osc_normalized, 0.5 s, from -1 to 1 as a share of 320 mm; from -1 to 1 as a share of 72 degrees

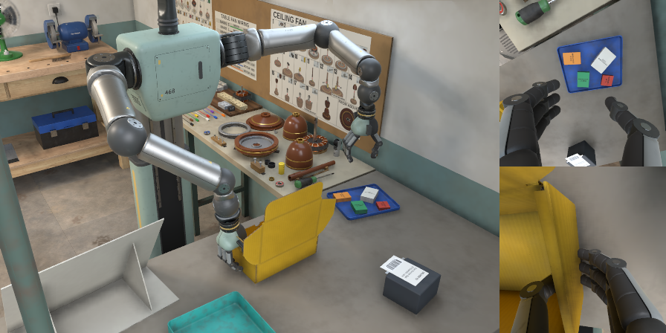R 521 -70 827, 1 13 -99, -1 -99 -13, 4, tips 0 -21 144, 23 1 146, 0 1 146, -23 0 143. L 492 497 1015, 0 -1 -100, 52 85 -1, 70, tips 0 44 145, 23 -43 147, 0 -43 147, -23 -43 147. Base. Camera 1515 -747 1834, -70 52 -48, 59 80 0

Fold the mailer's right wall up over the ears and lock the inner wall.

[0.000, 0.000, -0.004, 0.000, 0.000, 0.000, 1.00, 0.000, 0.000, 0.000, 0.000, 0.000, 0.000, 0.000, 0.000, 0.000, 0.000, 0.000, 0.000, -0.001, 0.000, -0.105, 0.000, 0.000, 0.000, -0.12, 0.000, 0.000, 0.000, 0.000, 0.000, 0.000, 0.000, 0.000, 0.000, 0.000, 0.000, 0.000, 0.000, 0.000, 0.000]
